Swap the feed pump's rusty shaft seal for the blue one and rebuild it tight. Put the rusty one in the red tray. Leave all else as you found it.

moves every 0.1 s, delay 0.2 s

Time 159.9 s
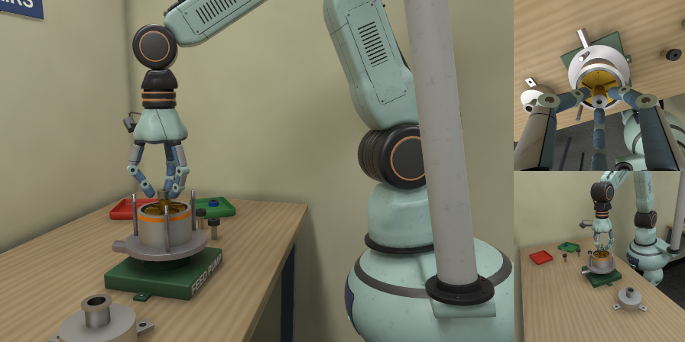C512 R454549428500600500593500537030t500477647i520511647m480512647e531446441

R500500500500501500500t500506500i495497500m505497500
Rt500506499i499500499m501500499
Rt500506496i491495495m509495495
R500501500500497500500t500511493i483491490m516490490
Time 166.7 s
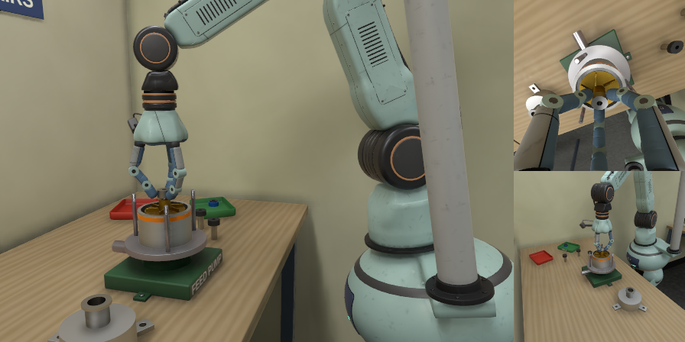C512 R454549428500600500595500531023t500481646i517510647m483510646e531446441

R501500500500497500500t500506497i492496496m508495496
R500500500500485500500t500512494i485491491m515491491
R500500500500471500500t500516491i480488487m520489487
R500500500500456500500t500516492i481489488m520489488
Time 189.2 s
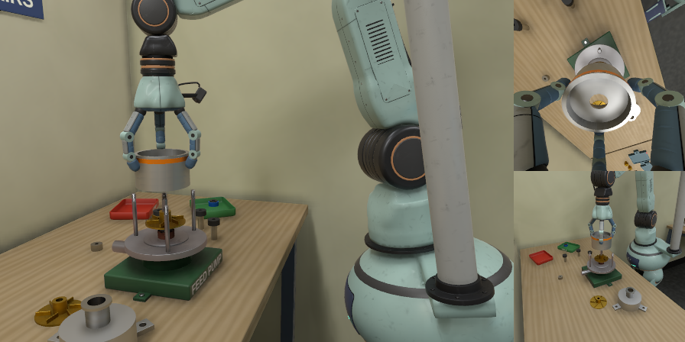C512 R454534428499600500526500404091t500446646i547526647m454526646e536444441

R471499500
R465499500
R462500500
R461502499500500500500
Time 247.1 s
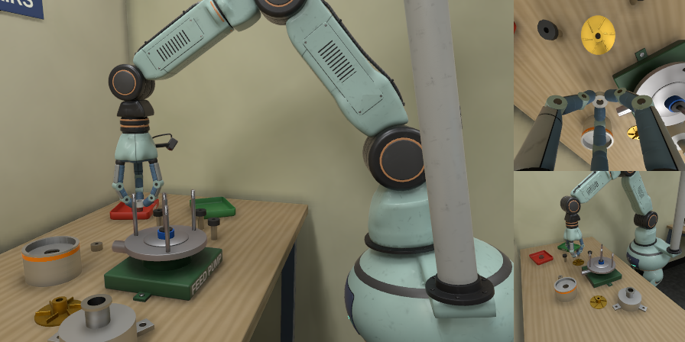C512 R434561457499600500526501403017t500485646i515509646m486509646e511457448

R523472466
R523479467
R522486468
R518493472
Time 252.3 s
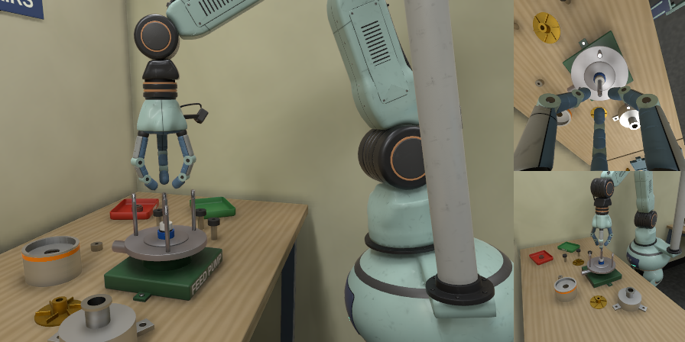C512 R454544429500600500526500403031t500477646i520512646m479512646e533445441

R496514540
R495525547
R494535550
R494542551
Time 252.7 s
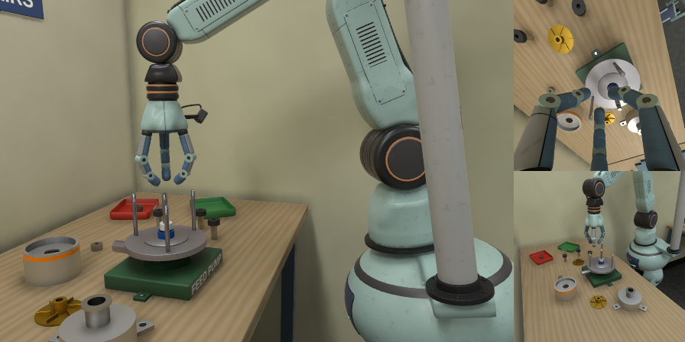C512 R452547443500600499526500403031t500476646i520512646m479512646e532446443

R495544550
R495541548
R495533539
R497526529
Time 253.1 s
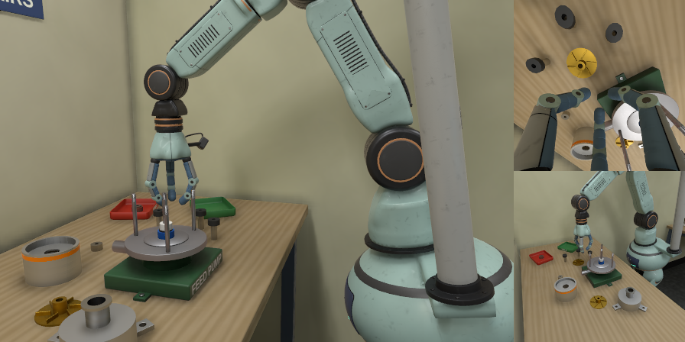C512 R450565465500600499526499403031t500476646i520511646m479512646e521451449

R498516515
R499508505
hold
hold
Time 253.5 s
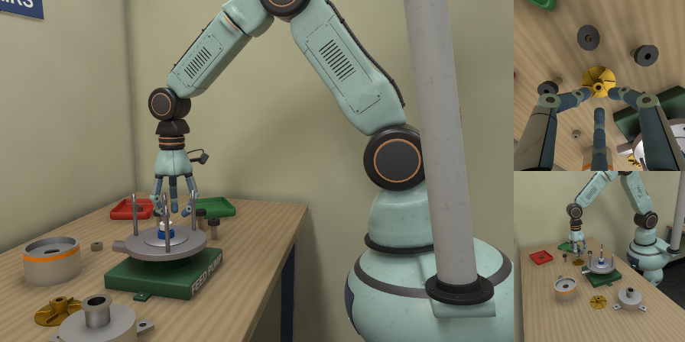C512 R448574476500600500526500403031t500476646i520511646m479512646e513457454

hold
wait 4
R500500500500495500500
R500502500500489500500
R500507500500483500500
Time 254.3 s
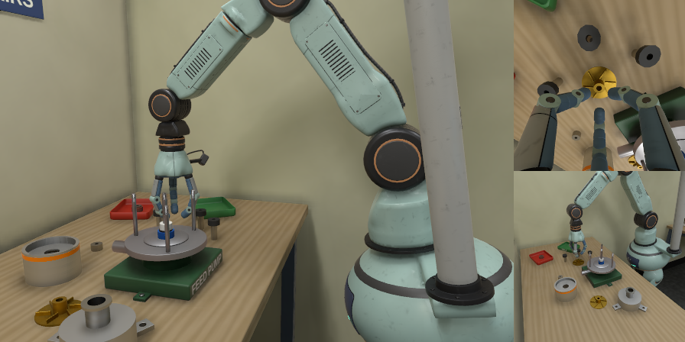C512 R448575476500600500526500403031t500476646i520511646m479512646e513457455

R500513501500480500500
R500518501500486500500
R500521500
R500519499500499500500
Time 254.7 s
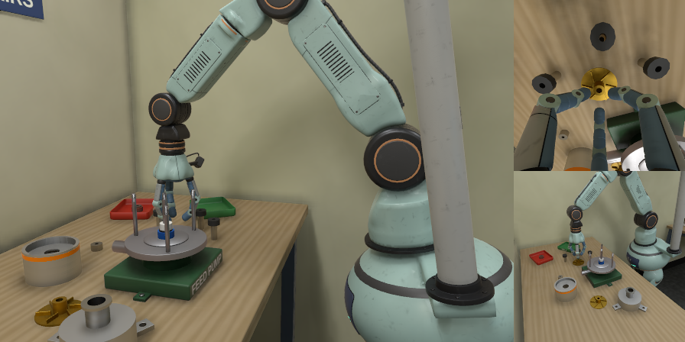C512 R448578476500600500548500412031t500476646i520511646m479512646e512458455

R500513500
R500508500
R500504500t500505500i497498500m504498500
hold
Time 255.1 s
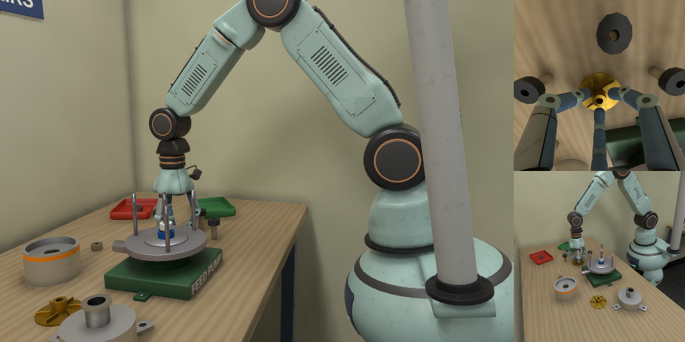C512 R448586476500600500552500415031t500476646i520511646m479512646e508462456

Rt500505500i497498500m504497500
Rt500505500i496498500m504497500
Rt500505500m504497500
Rt500505500i496498500m504498500
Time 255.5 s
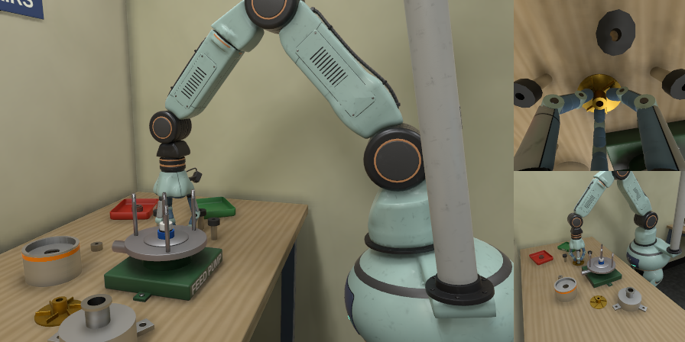C512 R448587476500600500552500415023t500481646i518510646m483510647e507462457

Rt500503499i497499499m504498498
Rt500508496i490494495m511494494
Rt500514492i483489489m518489488
Rt500515491i481488487m520489487
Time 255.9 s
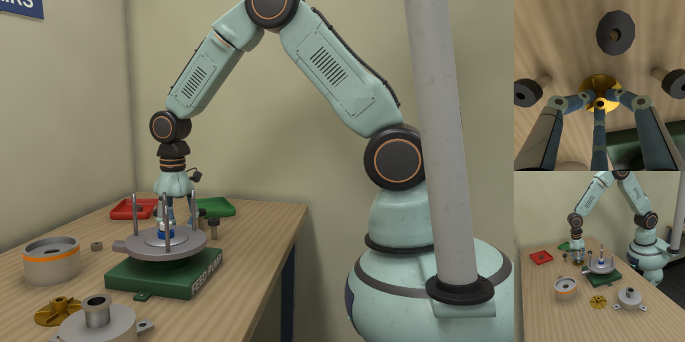C512 R448586476500600500552500415018t500485647i515509647m485509647e507462457

Ri482488488m519489488
hold
hold
R500498500
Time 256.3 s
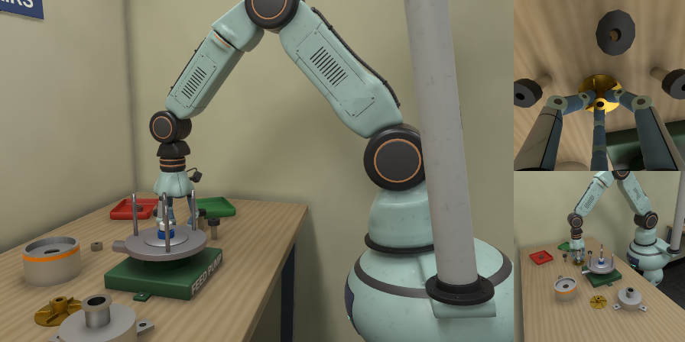C512 R448587476500600500552500415015t500486646i514509645m486508646e507462457

R500494500
R500485500
R501476500
R501470497
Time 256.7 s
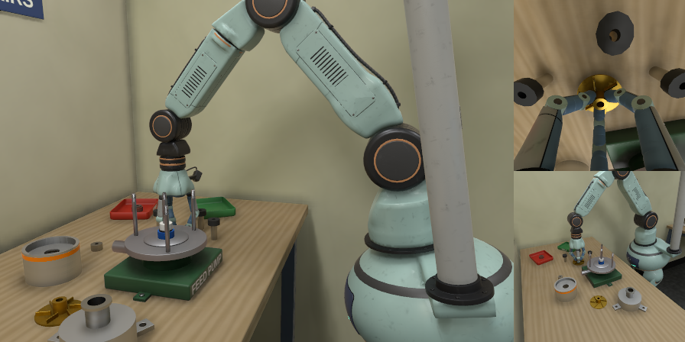C512 R448585476500600500552500415015t500486646i514509645m486508646e508462456

R501467493500501500500
R501467485500503500500
R502467477500504500500
R503467469500505499500
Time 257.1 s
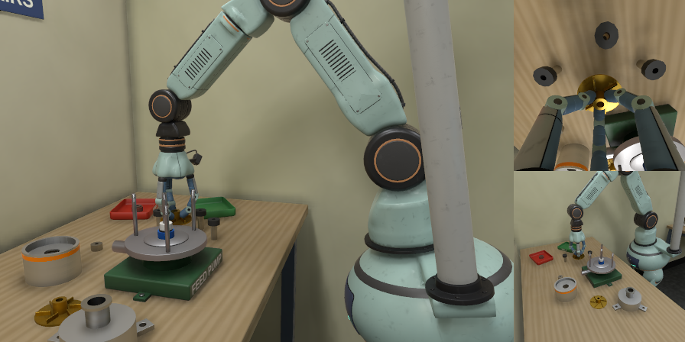C512 R449573475500600500552500414015t500486646i514509645m486508646e514456454

R504467464500506499500
R504467461499507500500
R505468461499507500500
R505469462500506500500
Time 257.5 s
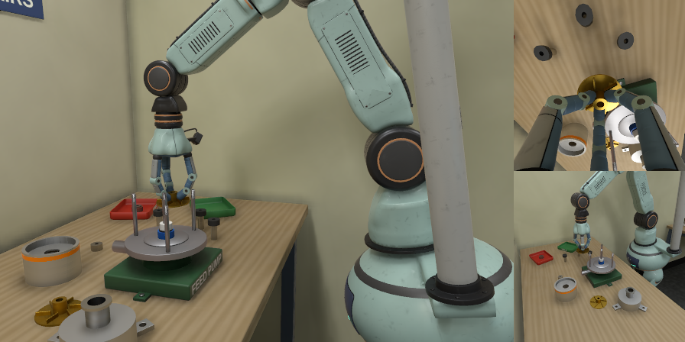C512 R450559462500600501545501411015t500486646i514509645m486508646e523450448

R504470461500506500500
R504477461499507499500t500514493i483487489m519491489
R504485463499506499500
R503492469499505500500
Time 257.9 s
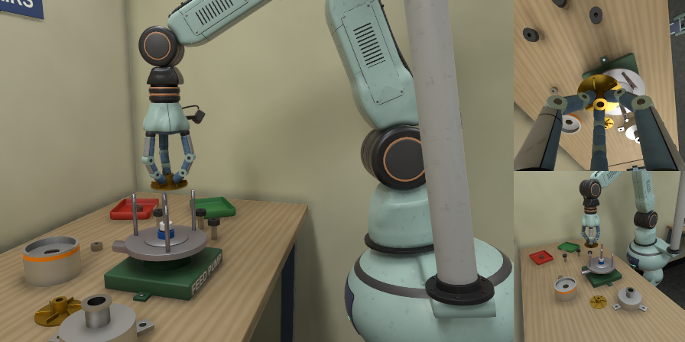C512 R452545445499600501536501407015t500486646i514509645m486508646e532446443

R502498475499504500500
R501504483499503500500
R501508491
R500507497
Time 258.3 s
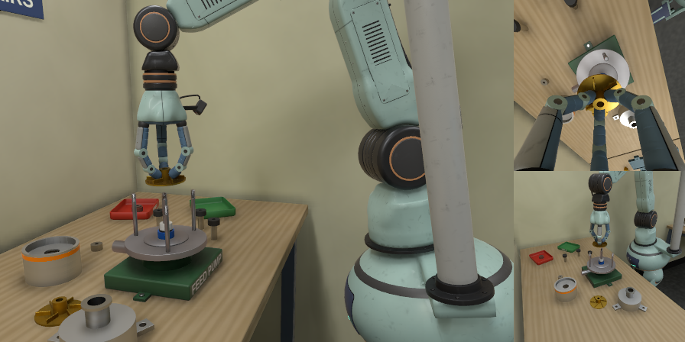C512 R454541431500600500528500404015t500486646i514508645m487508646e534445441

R500504500
hold
hold
R500500500
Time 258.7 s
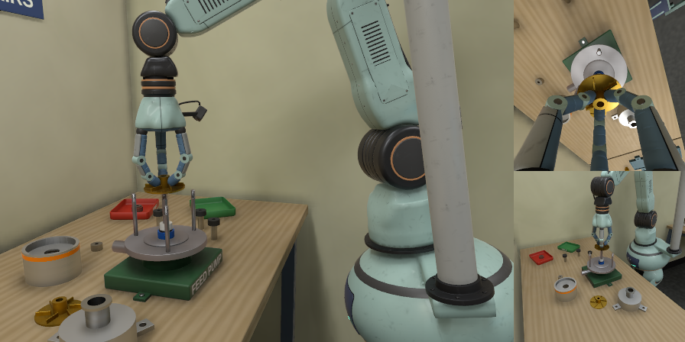C512 R454543428500600500527500404015t500486646i514508645m487508646e533445441

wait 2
R500501501
R500502502
R500504501
R500506500
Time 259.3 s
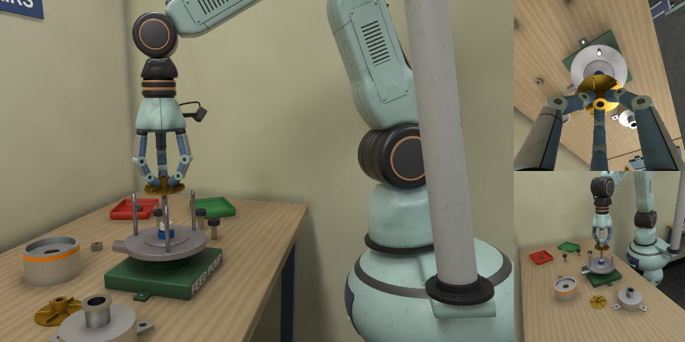C512 R454544428500600500527500404015t500486646i514508645m487508646e533445441

R500506500
R500505500
hold
hold
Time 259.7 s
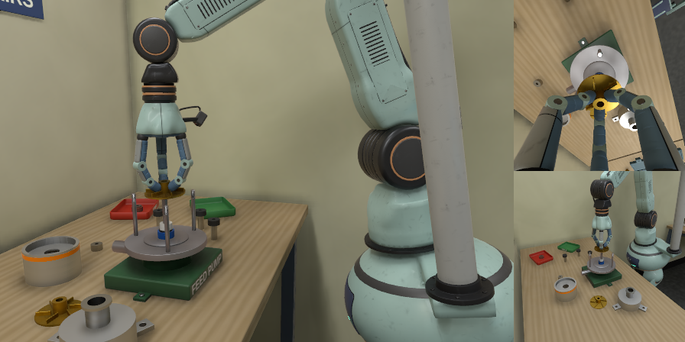C512 R454546429500600500527500404015t500486646i514508645m487508646e532446441

hold
R500503500
R500507500
R500513500
R500518500
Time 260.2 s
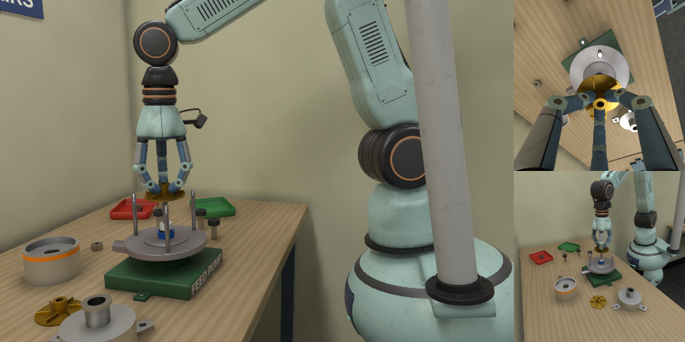C512 R454547429500600500527500404015t500486646i514508645m487508646e532446441

R500525500i482490489m518489489
R499529500
R501518501
R501511501
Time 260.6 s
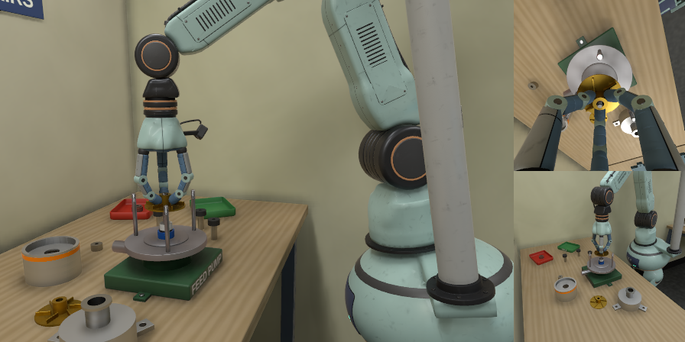C512 R454554429500600500527500404015t500485646i515508645m488508645e529447440

R500507500
R500504500t500511495i486491493m514491492
Rt500504499i495497498m505497498
Rt500499500i501501500m499500500
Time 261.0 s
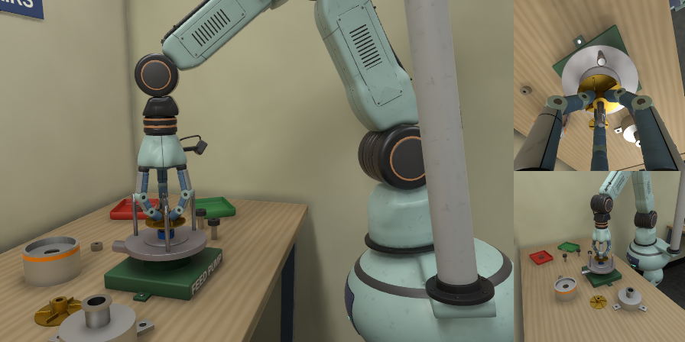C512 R454560429500600500527500404015t500486646i514508645m487508645e526449440

Rt500497500i503502500m497502500
Rt500496500i503502500m497502500
Rt500497500
Ri501500500
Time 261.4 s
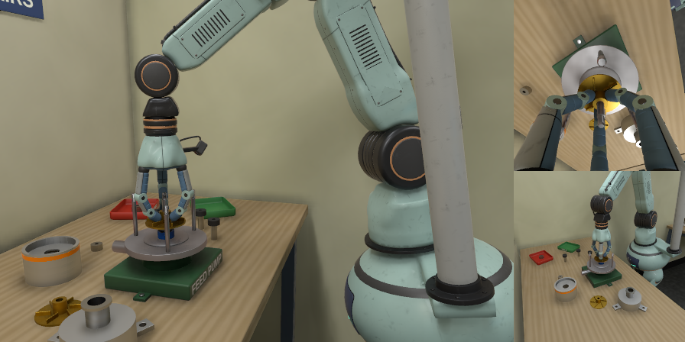C512 R454560429500600500527500404019t500484646i516510646m485509646e525449440

Rt500498500m499501500
Rt500498500m498501500
Rt500498500i501501500
Rt500498500
hold
Ri501500501m499500501
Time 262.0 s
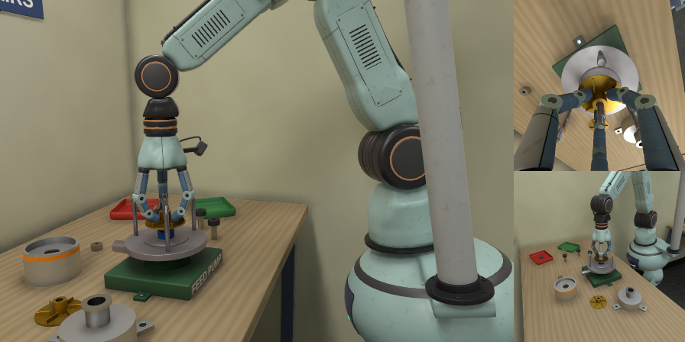C512 R454561429500600500527500404027t500479646i518511646m482511646e525449440

hold
R500496500
R500489500
R501475500
R500464500t500494501i505503500m495503500
R499461500t500482501i515509500m485509500
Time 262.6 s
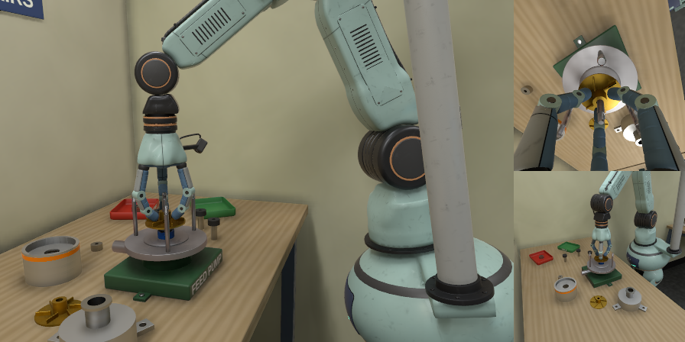C512 R454558429500600500527500404029t500478646i520511647m481511647e527448440

R495465500t500472500i525514500m475514500
R483477500t500466499i530517499m470517499
R469489499i522513499m478513499
R454497499
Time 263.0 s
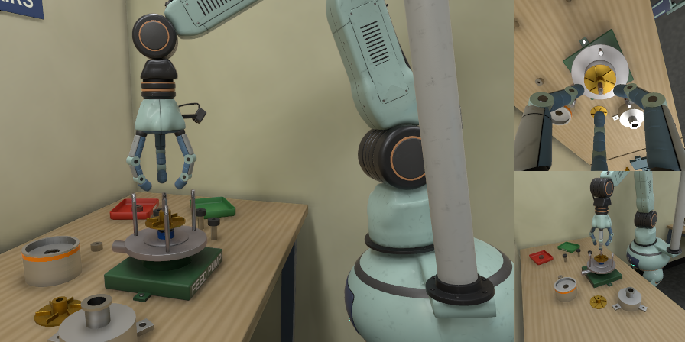C512 R453543429500600500527500404060t500460647i533519647m468519647e533445441

R442501499
R438506499
R438513498
R438525498
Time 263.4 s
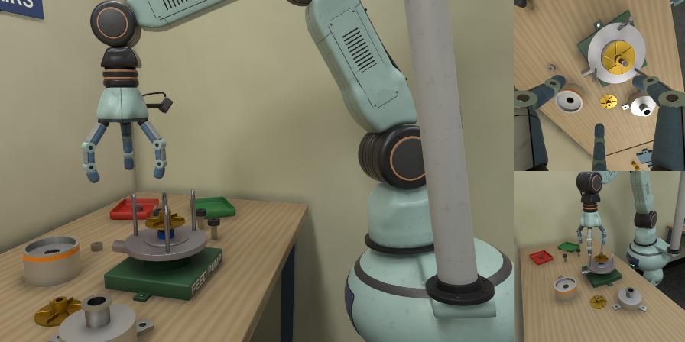C512 R434540428500600500527500404109t500437646i554531646m446531647e517453439

R442536499
R455542499
R470542499
R484536500
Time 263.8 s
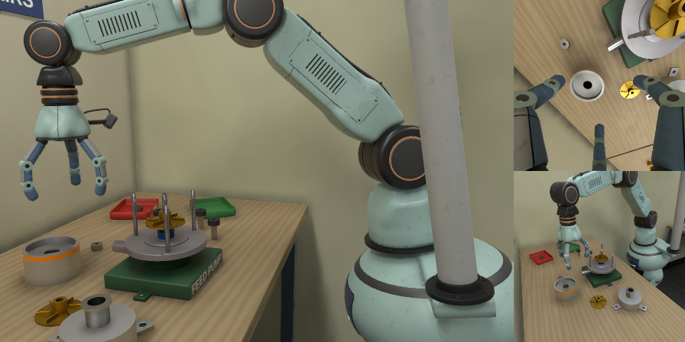C512 R408550427501600500527499404110t500437646i554531646m446531646e493473436

R494528500
R499516500
R500507500
hold
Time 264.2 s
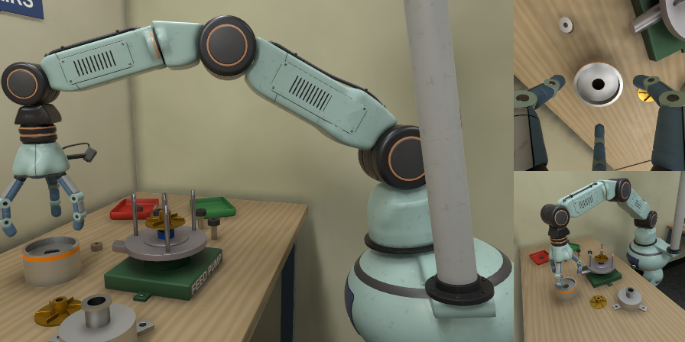C512 R399565427500600500527500404110t500437646i554531646m446531646e484486435

R501501500
hold
hold
hold
